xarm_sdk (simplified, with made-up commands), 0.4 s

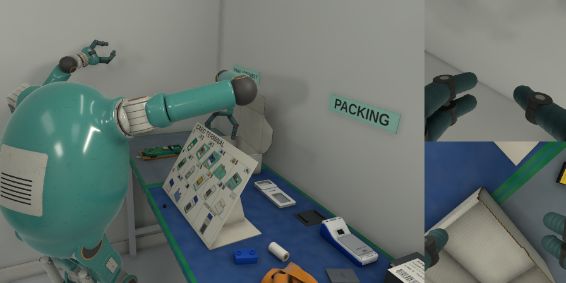R 453 -361 193, -1 1 -100, -11 99 1, 87, tips 0 -53 146, 12 51 147, -12 51 147. L 567 279 491, 95 -20 23, -7 61 79, 33, tips 0 26 146, 12 -24 147, -12 -25 147. Base. Camera -792 -803 659, 87 34 -35, 37 -93 4
right.set_servo_cartesian([452.5, -360.9, 193.1, 179.2, -0.3, -173.6])
right.set_gripper_position(584)
right.move_thumb(0.0, -52.5, 145.7)
right.move_index(11.5, 51.3, 146.5)
right.move_middle(-11.5, 51.1, 146.6)
left.set_servo_cartesian([566.9, 279.0, 490.9, 73.7, 34.6, 69.0])
left.set_gripper_position(222)
left.move_thumb(0.0, 25.5, 145.8)
left.move_index(11.5, -24.4, 146.7)
left.move_middle(-11.5, -24.7, 146.7)
base.move(0.0, 0.0, 0.0)

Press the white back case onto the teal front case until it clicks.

right.set_servo_cartesian([427.8, -461.0, 183.2, 179.3, -0.4, -161.6])
right.set_gripper_position(588)
right.move_thumb(0.0, -52.3, 145.6)
right.move_index(11.5, 51.6, 146.5)
right.move_middle(-11.5, 51.2, 146.5)
left.set_servo_cartesian([566.9, 279.1, 491.0, 73.7, 34.6, 69.0])
left.move_thumb(0.0, 25.2, 145.8)
left.move_middle(-11.5, -24.3, 146.7)
base.move(0.1, -0.1, 0.0)
